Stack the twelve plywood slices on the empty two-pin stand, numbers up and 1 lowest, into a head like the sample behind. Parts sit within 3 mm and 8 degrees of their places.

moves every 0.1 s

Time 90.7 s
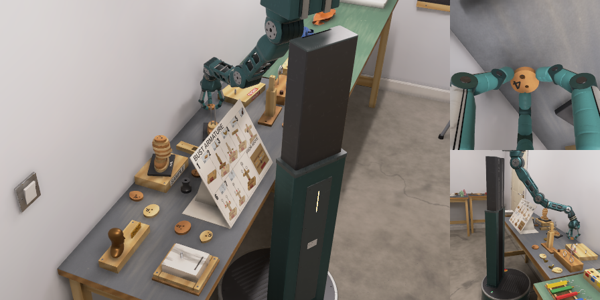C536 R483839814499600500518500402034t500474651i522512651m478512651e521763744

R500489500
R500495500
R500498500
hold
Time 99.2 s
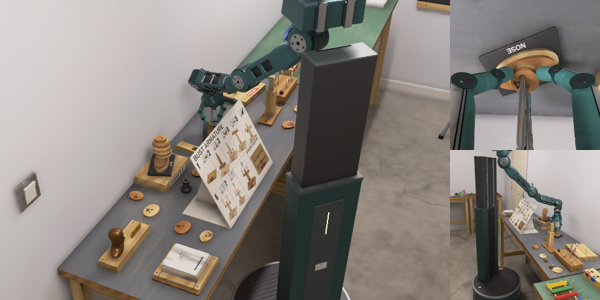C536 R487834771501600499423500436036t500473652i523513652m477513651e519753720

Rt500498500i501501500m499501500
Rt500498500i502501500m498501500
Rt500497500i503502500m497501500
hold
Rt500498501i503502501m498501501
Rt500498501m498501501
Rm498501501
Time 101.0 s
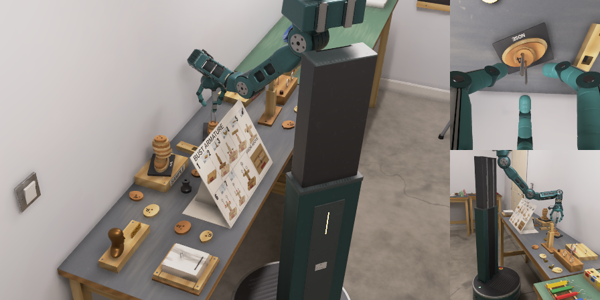C536 R486810771500600500424500435054t500465652i531518652m469518652e522758716

R484466473505488508500
R479478462506485510500
R476485455506484510500
R475489451506484509500
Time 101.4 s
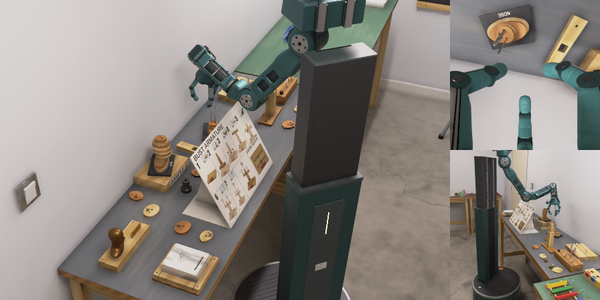C536 R478799757487599507438497422055t500464653i531518652m469518652e526765705

R475492449505484508500
R475494448504485507500
R475495447504487506500
R477496447504488505500
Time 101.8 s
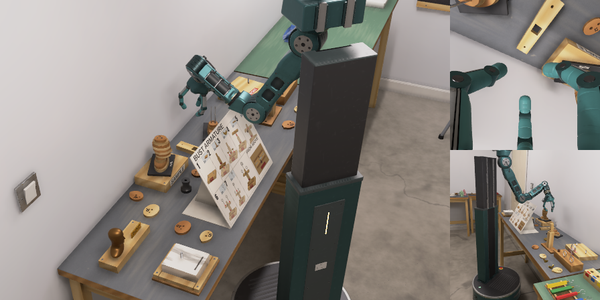C536 R467795736475596510456498410055t500464653i531518652m469518652e529770693

R478496447503488504500
R478496446502488504500
R478497446502489503500
R478498446503489502500
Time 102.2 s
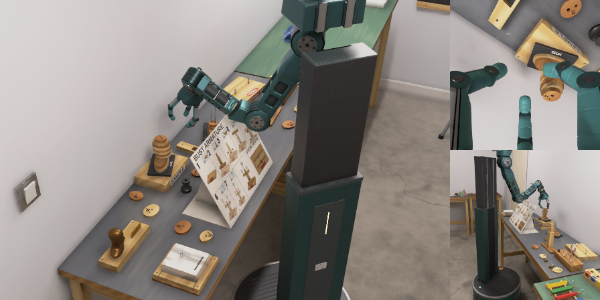C536 R458794713468594510471500404055t500464653i531518652m469518652e529771683

R478498446503489502500
R480499446502489501500
R481499445501490500500
R482500445502491500500
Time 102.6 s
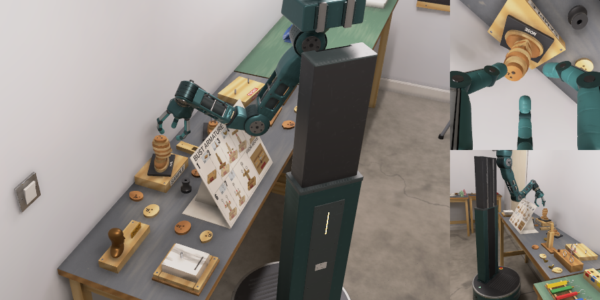C536 R450793691466594508486504401055t500464653i531518652m469518652e526770674

R482501444502491499500
R484501444502491498500
R485501444501491498500
R488503443501492497500
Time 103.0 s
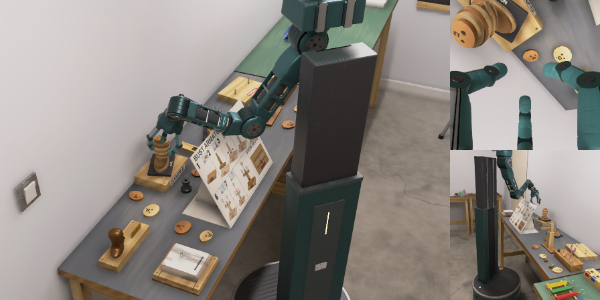C536 R443794667467594507498507400055t500464653i531518652m469518652e520765664

R490504443502492496500
R494505443502493495500
R497506443501494494500
R502509443501495494500
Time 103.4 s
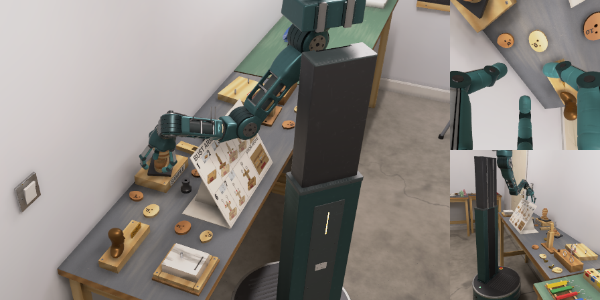C536 R441796644473596507509510401055t500464653i531518652m469518652e515757652

R508512444501495493500
R516517447500496492500
R522520452500498492500
R529526460499499492500
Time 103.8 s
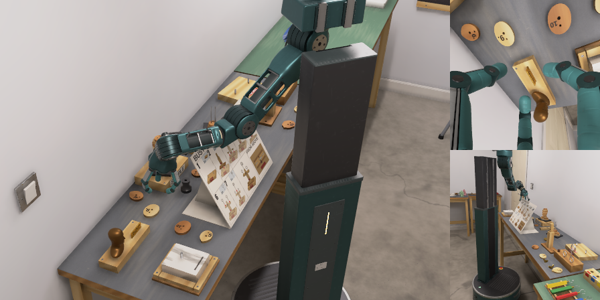C536 R446803622483598508515510402055t500464653i531518652m469518652e512748639

R534531468499499493500
R539535478498500494500
R542537486497501494500
R543538493497501494500
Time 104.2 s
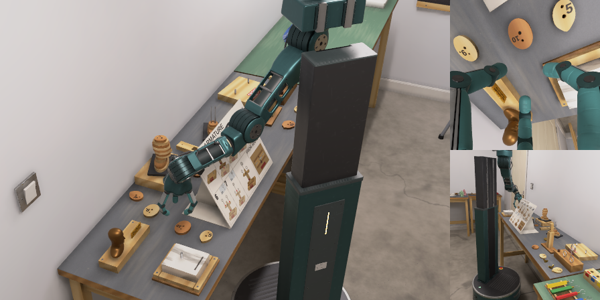C536 R462817611492600505516507401055t500464653i531518652m469518652e518750635

R543536497497501495500
R541533501497501496500
R537530503497501496500
R527522503498501497500
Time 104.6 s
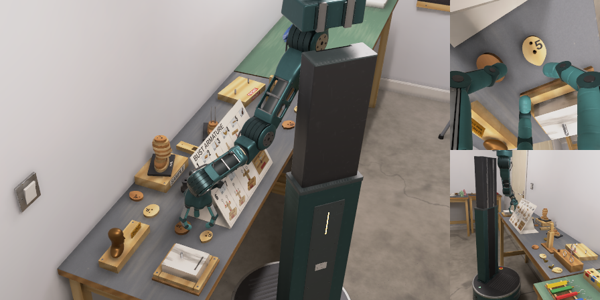C536 R479831611498600502515502401055t500464653i531518652m469518652e528760639

R517514502
R508507501499500499500
hold
hold
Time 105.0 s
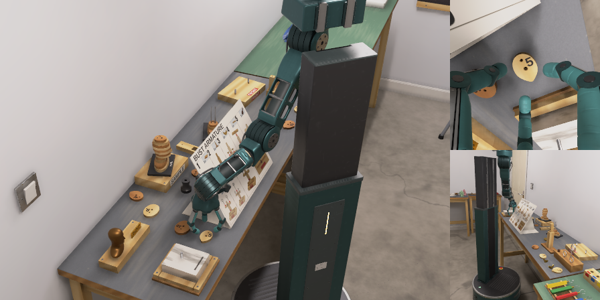C536 R484835611500600500514500401055t500464653i531518652m469518652e530762641

hold
R499507500
R499515500
R499520500500501500500
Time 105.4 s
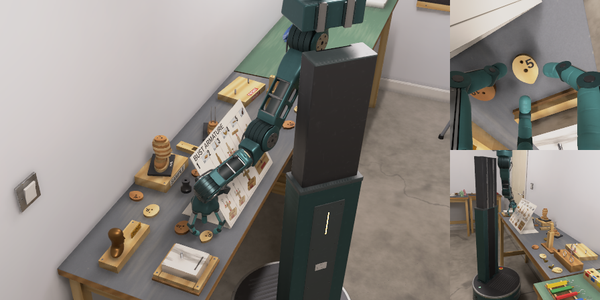C536 R484838611500600500514500401055t500464653i531518652m469518652e529761640

R499521500t500503500i498499500m502499500
R499517500t500503499i497498499m503498499
R500512500t500506498i492495498m508496498
R500506500t500501500i499500500m501500500
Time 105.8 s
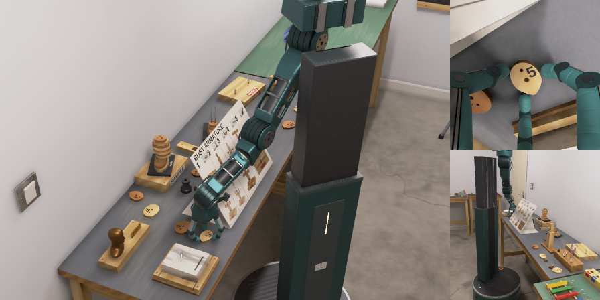C536 R483845611500600500513500401047t500468652i527516652m472516651e526757637

Rt500503499i496498499m504498499
Rt500507499i492495498m508495498
Rt500509497i489494496m511494496
hold
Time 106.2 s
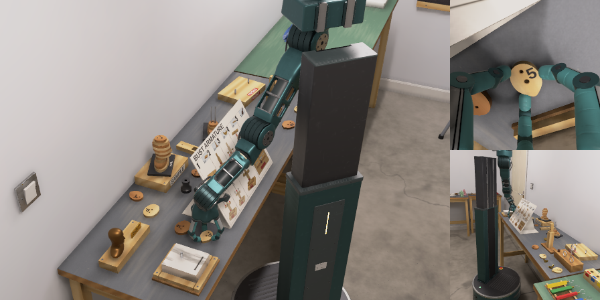C536 R483845611500600500513500401042t500471651i525515651m475514651e526757636

R500499500t500508498i489494496
R500494500
R501489500
R501484500
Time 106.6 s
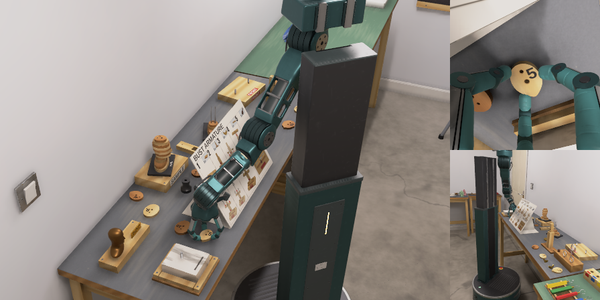C536 R483843611500600500513500401041t500471652i525515651m475514651e527759638

R501482500
R500484501
R500489500
R500495500
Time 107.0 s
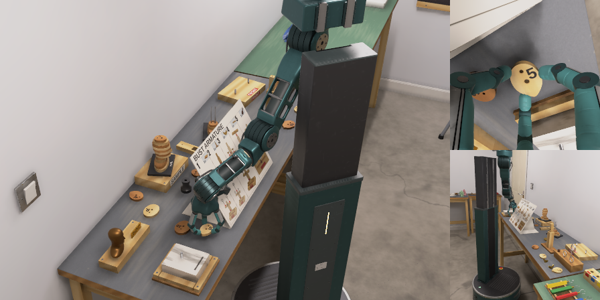C536 R484837611500600500513500401041t500471652i525515651m475514651e529761640

hold
hold
R495492500500502500500
R487484499499505501500
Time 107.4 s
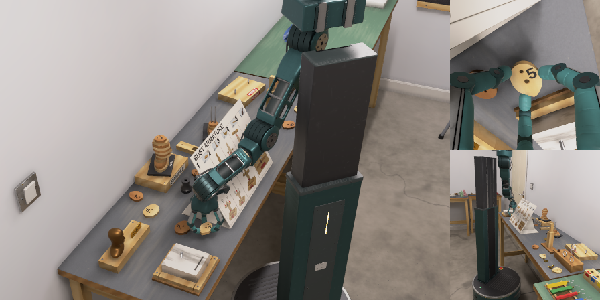C536 R482835611500600500512500401041t500471652i525515651m475514651e529761640

R474480500498511504500
R463480502497519506500
R457483506496526508500
R457487509495530509500
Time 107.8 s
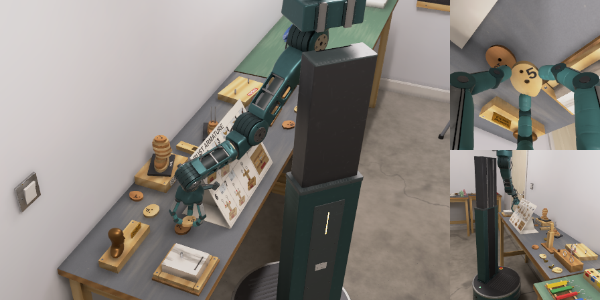C536 R467827612490599497483495402041t500471652i525515651m475514651e520754639

R461492513494532509500
R465492515493533508500
R469493517492533507500
R472494518491533507500
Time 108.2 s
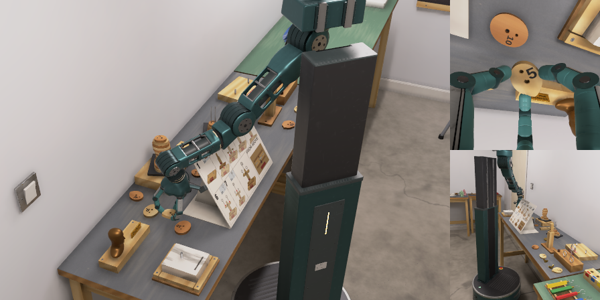C536 R453824619477597494441482421041t500471652i525515651m475514651e510747641

R475495520491532507500
R477494520490532506500
R480494521490532505500
R483494522489532505500
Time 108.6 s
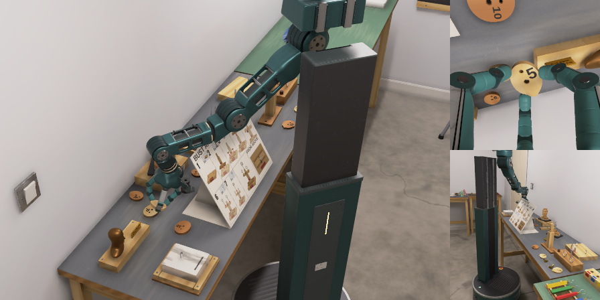C536 R443822627466594494415467459041t500471652i525515651m475514651e506748650

R486493524488532505500t500508497m509496497
R488492525488532505500
R492491527488532504500m509496497
R495490528487531504500m509496497
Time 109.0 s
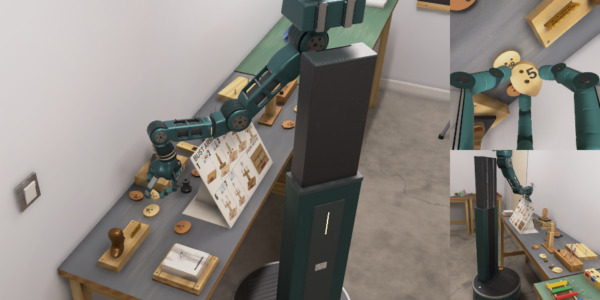C536 R438818638458591495409458507041t500471652i525515651m475514651e509755660

R499488530487531504500m510496497
R503487531487531504500m510496497
R508485534486532503500m510496497
R511484536486531502500m510496497
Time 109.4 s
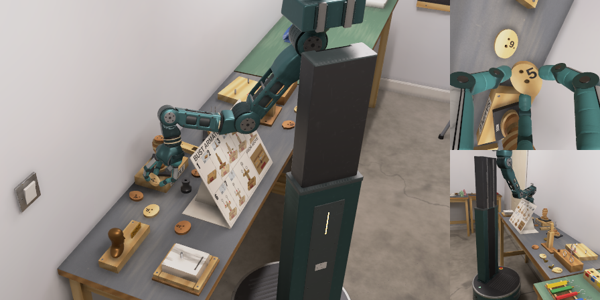C536 R440812651452588498425461553041t500471652i525515651m475514651e517764670

R514482539486531502500m510496497
R517481542486531502500m510496497
R521481545486531501500m510496497
R523482547486530500500m510496496
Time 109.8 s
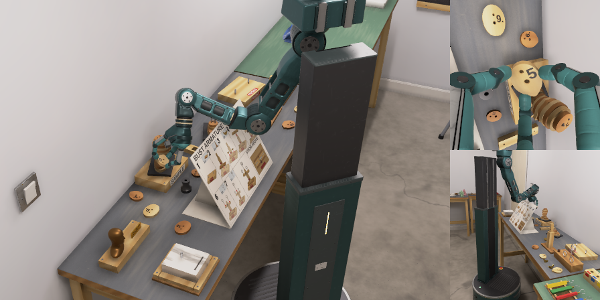C536 R447805669451587502457474586041t500471652i525515651m475514651e529771679

R524483549487529499500m510496496
R524485549488528499500m510497496
R523487550489527498500m510497497
R522489551490526497500m510497497
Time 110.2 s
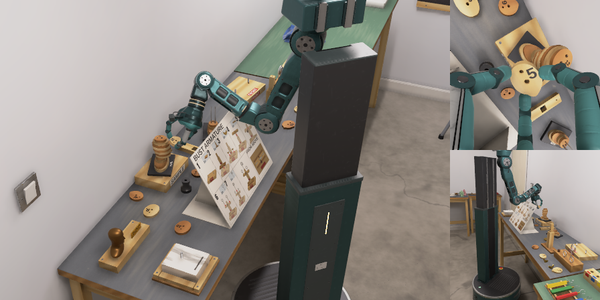C536 R457799689454589505493491599041t500471652i525515651m475514651e538775686

R521492552490525497500m510497497
R520495552491524497500m510497497
R519497553491523496500i489494496m510497496
R519499554492522495500i489494496m510497496
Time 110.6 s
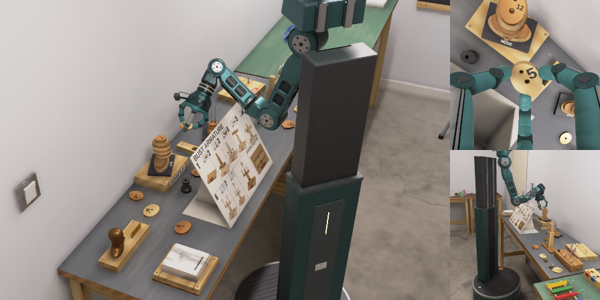C536 R466796711461592507527505596041t500471652i525515651m475514651e542775692

R519501554493521494500i489494496m510497497
R519502553493520494500i489494496m510497497
R519503553493520493500i489494496m510497497
R519504554494519492500i489494496m510497497
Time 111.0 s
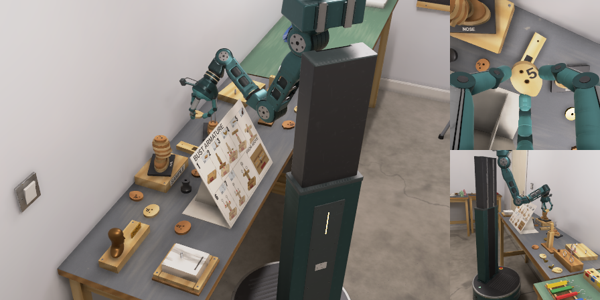C536 R474798733472596506554511584041t500471651i525515651m475514651e542773701

R519506553495517491500i489494496m510497497
R520508553495516491500i489494496m510497497
R520511552495515490500i489495496m510497497
R520512551495514490500m510497497
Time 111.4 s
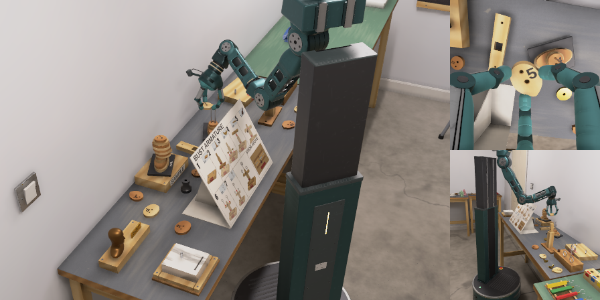C536 R482802755486599503572508568041t500471651i525515651m475514651e540768713

R519514545496513490500m510497497
R517515538497510491500i489495496m510497497
R512514527498507493500i489495496m510497496
R507510518499504496500i489495496m511497496
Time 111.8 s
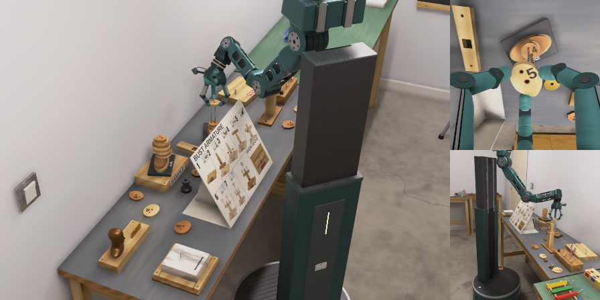C536 R489808769498600499582503558041t500471651i525515651m475514651e538762724

R503505508500502498500i489495496m511498497
Ri489495496m510498497
Ri489495496m510498497
R500500500i489495496m511498497
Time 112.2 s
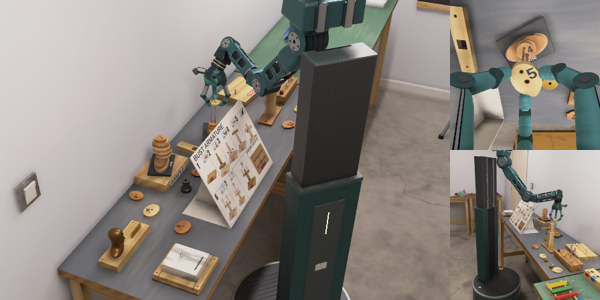C536 R489808770499600499582502557041t500471651i525515651m475514651e538760725

R500501500i489495496m511498497
R500504500501500500500i489495496m511498497
R500507500501500499500i489495496m511498496
R500509500i489495496m511498496
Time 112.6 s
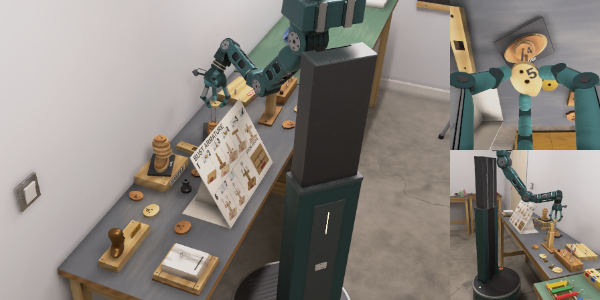C536 R489810770499600500582501557041t500471651i525515651m476514651e538761725

R499508500i489495496m511498496
R499508500i489495496m510498497
R500510500i489495496m510498497
R501517500i489495496m510498497
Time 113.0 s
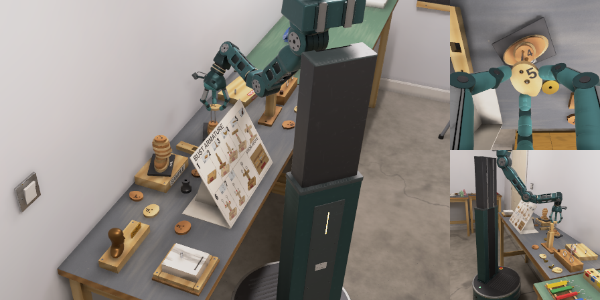C536 R489814770499600500582501557041t500471651i525515651m475514651e538761724

R501524500i489495496m510498497
R500530500i489495496m510498497
R500532500i489495496m510498497
R500528500i489495496m510498497
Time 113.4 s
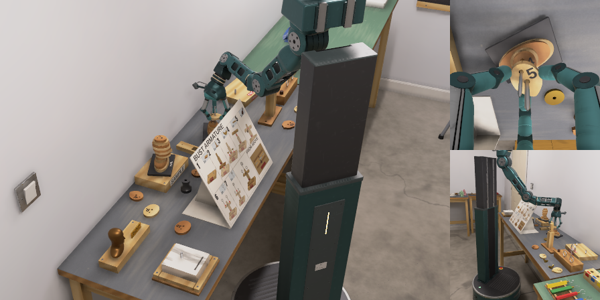C536 R489827770500600500582501557041t500471651i525515651m475514651e538761725

R500521501i489495496m511498497
R500513501i489495496m511498497
R500507500t500506498i491496497m508499498
R500503500t500502499i497499499m503499499
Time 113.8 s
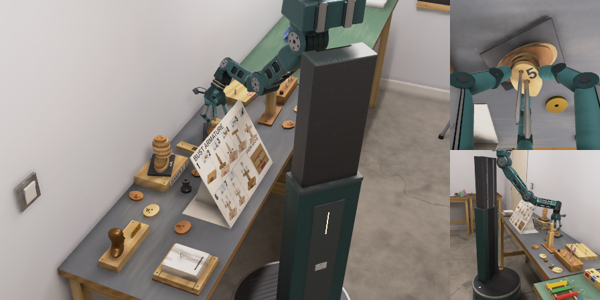C536 R489832771499600500582500557041t500471652i525515651m475514651e537760726

Rt500499500i501500500m499500500
Rt500499500i501501500
Rt500498500i501501500m499501500
Rt500498500i502501500m498501500
Rt500497500i503501500m497502500
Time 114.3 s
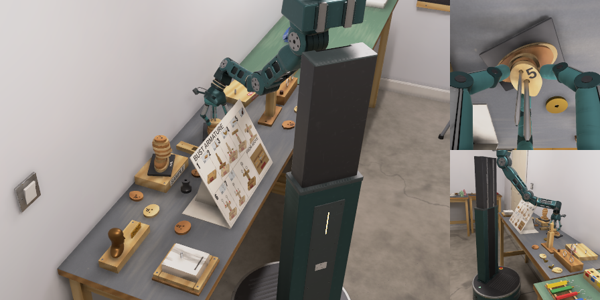C536 R489832771499600500582500557046t500468652i527516651m473515652e537760726

Rt500497500
Rt500497500i502501500m497502500
Ri502501501m498501501
Rt500499501m498501501
Rt500499501
hold
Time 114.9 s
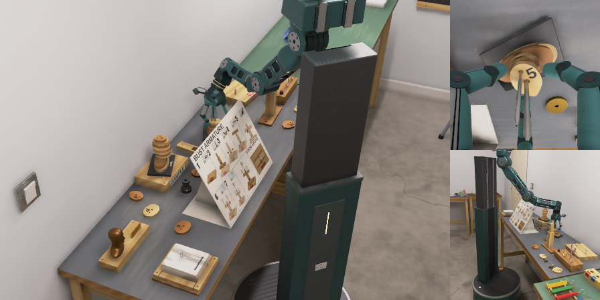C536 R489832771499600500582501557055t500464653i531518652m469518653e537760726

hold
R500491500
R500481500
R500468500
R500458499t500503500i498499500m503499500
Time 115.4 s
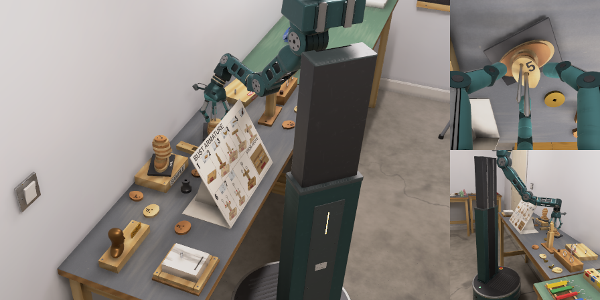C536 R489825771499600500582501557055t500464653i531518652m469518653e538761724

R500450499t500506500i496498500m504497500
R498448496501499501500i496498500
R491453485504497505500t500506500i496498500m504497500
R484461472506494509500t500505500i496498500m504497500
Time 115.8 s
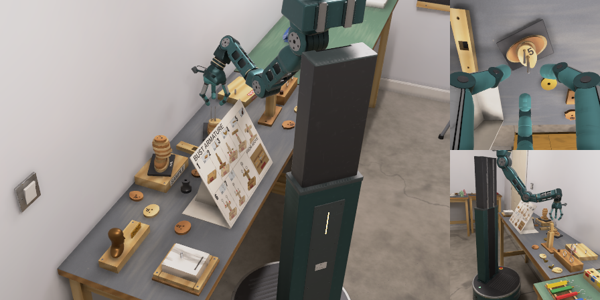C536 R488804768496600503581501559045t500470653i527516652m473515653e538762723

R479472461508491511500i496498500m504498500
R476480455509489511500t500504499i495497499m505497499
R475488452508488510500t500501500i498499500m501499500
R475491451507487509500t500499500
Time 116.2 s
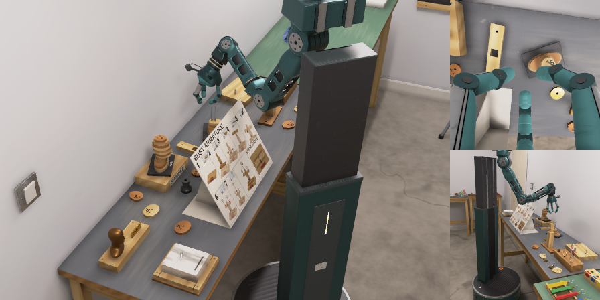C536 R478795751480597513571505570034t500475652i522513652m478513652e540769710

R475493451505486508500
R475494452505486507500t500499500
R474495452504486506500
R474496452503486504500
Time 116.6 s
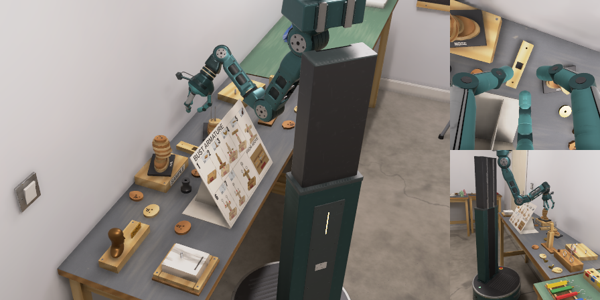C536 R467792731468593516556505583036t500473652i523513652m477513652e540773700

R474497451503485503500
R474498452502485503500
R474498452502485503500
R474498453502485502500
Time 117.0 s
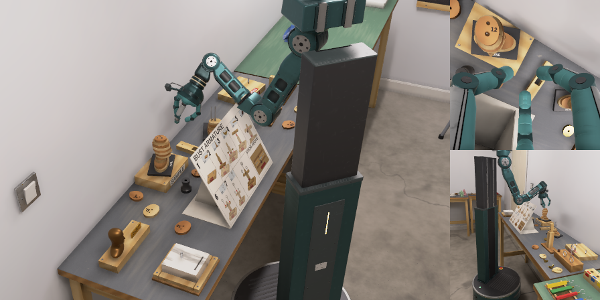C536 R457791711461591512537504593036t500473652i523513652m477513652e536773694

R474498452502485502500
R474498452501485502500
R474498452501485501500
R474498452501485501500
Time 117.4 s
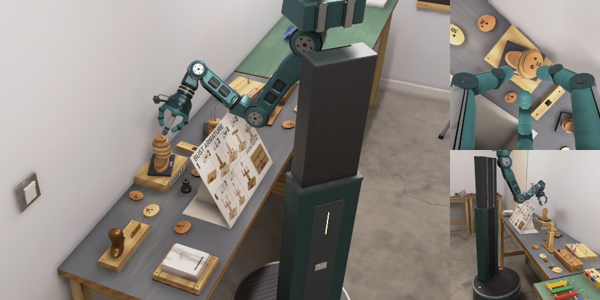C536 R446790691458590506516502599036t500473652i523513652m477513652e529770689

R474499452501485502500
R474499452501486502500
R474499452501486502500
R474498453502485502500
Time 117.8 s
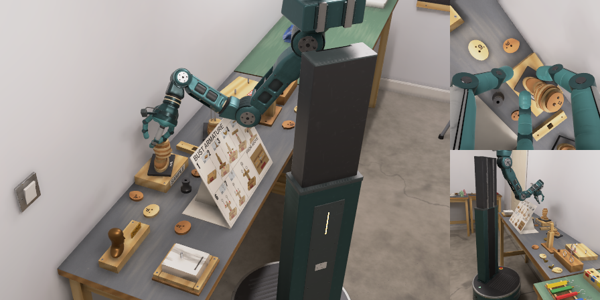C536 R435790671455589499496499600036t500473652i523513652m477513652e519766683

R476499457502486502500
R480499463501488502500
R486499473500492501500
R491498483500495501500
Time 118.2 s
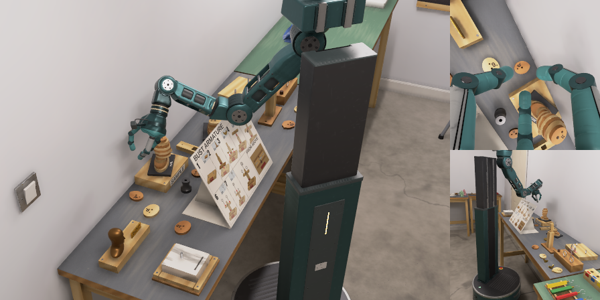C536 R426790655454589493479497598036t500473652i523513652m477513652e511760678

R495499492500497501500
hold
hold
hold
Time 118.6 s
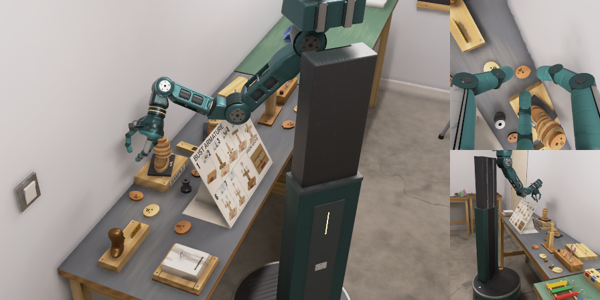C536 R425789653454588492477497597036t500473652i523513652m477513652e510759677

B501500503
B505500511
B510500523
R500500500 B515500534
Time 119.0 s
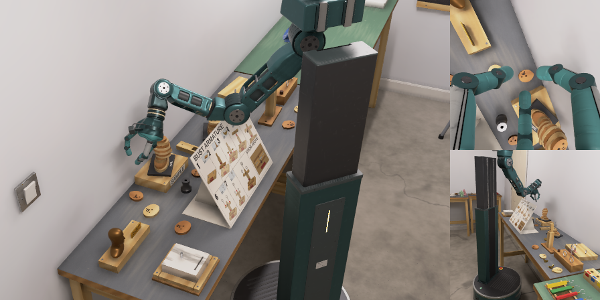C536 R425789647454588489471497596036t500473652i523513652m477513652e509759676

B520501542
B525501551
B529501557
R500500500 B531501563
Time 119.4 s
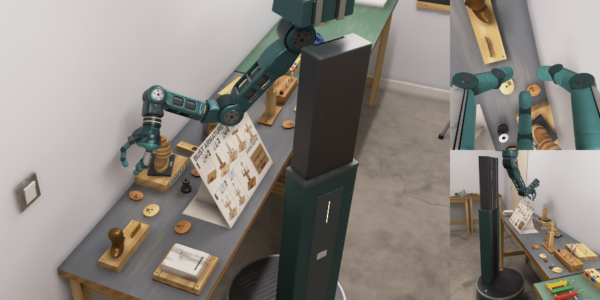C536 R425789632457588482455497589036t500473652i523513652m477513652e503759674

B532501570
B533502574
R500501499 B534502576
B534502575
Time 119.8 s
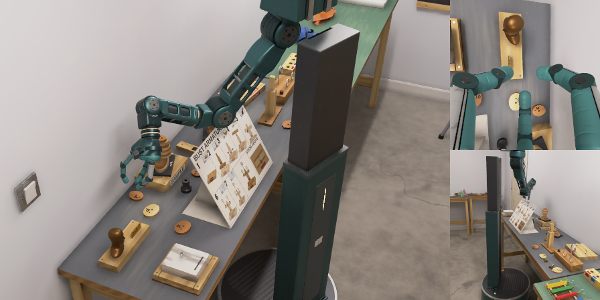C536 R428789611462588472436497577036t500473652i523513652m477513652e495759671

B532501572
B530501567
B527501562
B523501554
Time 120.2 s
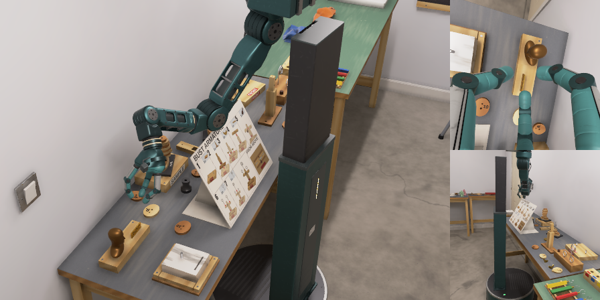C536 R435789595468588465423497563036t500473652i523513652m477513652e488759667

B518500544
R500499500 B514500532
B509500522
hold
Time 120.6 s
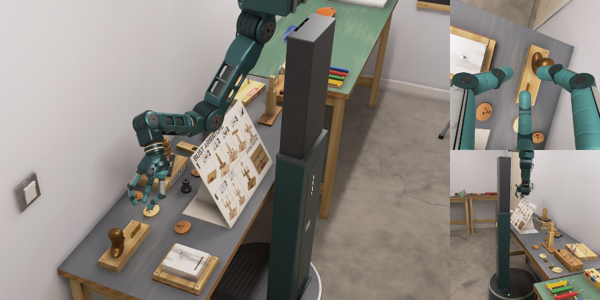C536 R438789589471588463418497557036t500473652i523513652m477513652e485759664

R500500501
hold
hold
hold
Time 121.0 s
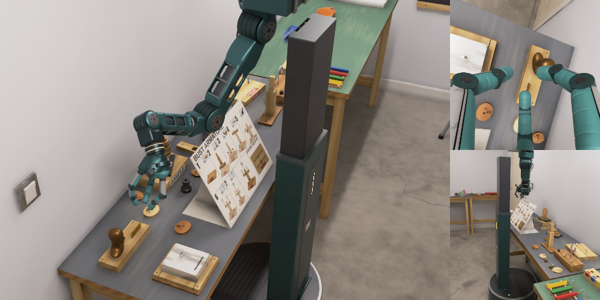C536 R438789589471588463418497557036t500473652i523513652m477513652e485759664

hold
hold
hold
hold
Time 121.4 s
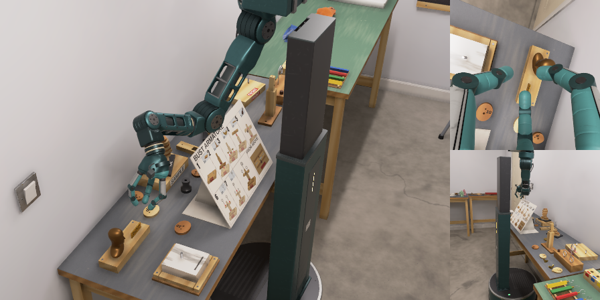C536 R438789589471588463418497557036t500473652i523513652m477513652e485759664

R497494505501499501500
R492491511502498502500
R484497522503496503500
R478509532505493504500
